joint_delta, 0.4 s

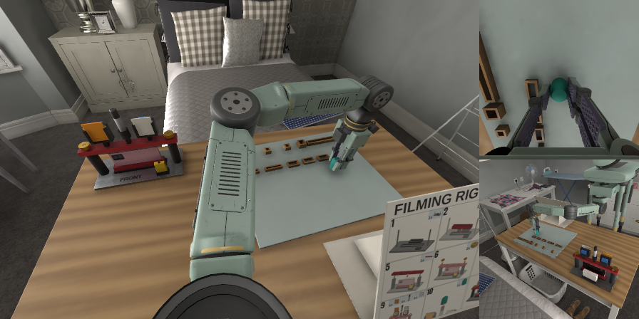R joints 6 104 95 81 76 87 1, 625 -432 46, 0 0 -100, -100 -3 0, 30. Torso joints 600. Base. Head -12 46. Camera 235 -17 531, 68 -14 -72, -20 -98 0

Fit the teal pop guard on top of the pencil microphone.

R386544448576462532527491 B500500500
